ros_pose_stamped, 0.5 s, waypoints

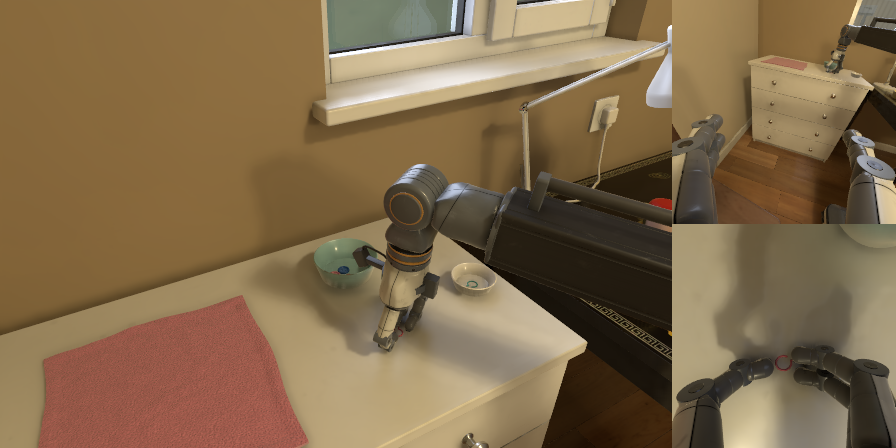R 433 -773 -1, 3 -9 -100, -85 -52 2, 17, tips 0 -19 129, 12 15 131, -12 17 130. L 592 27 82, 20 -94 -27, -97 -23 9, 126, tips 0 75 145, 12 -74 147, -12 -74 147. Camera 727 -340 515, -36 -77 -52, -89 44 -4
right_pose: {position: {x: 0.4331, y: -0.7729, z: -0.0006}, orientation: {x: 0.871, y: -0.488, z: 0.034, w: 0.030}}
right_gripper: {position: 0.0174}
right_thumb: {thumb_x: 0.0000, thumb_y: -0.0187, thumb_z: 0.1292}
right_index: {index_x: 0.0115, index_y: 0.0149, index_z: 0.1308}
right_middle: {middle_x: -0.0115, middle_y: 0.0165, middle_z: 0.1297}
left_pose: {position: {x: 0.5918, y: 0.0274, z: 0.0821}, orientation: {x: 0.643, y: -0.472, z: 0.451, w: 0.400}}
left_gripper: {position: 0.1261}
left_thumb: {thumb_x: 0.0000, thumb_y: 0.0752, thumb_z: 0.1454}
left_index: {index_x: 0.0115, index_y: -0.0741, index_z: 0.1465}
left_middle: {middle_x: -0.0115, middle_y: -0.0741, middle_z: 0.1465}

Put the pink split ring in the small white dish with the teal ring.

right_pose: {position: {x: 0.4326, y: -0.7730, z: -0.0033}, orientation: {x: 0.871, y: -0.489, z: 0.035, w: 0.030}}
right_gripper: {position: 0.0036}
right_thumb: {thumb_x: 0.0000, thumb_y: -0.0125, thumb_z: 0.1299}
right_index: {index_x: 0.0115, index_y: 0.0057, index_z: 0.1308}
right_middle: {middle_x: -0.0115, middle_y: 0.0092, middle_z: 0.1305}
left_pose: {position: {x: 0.5920, y: 0.0270, z: 0.0820}, orientation: {x: 0.643, y: -0.473, z: 0.451, w: 0.400}}
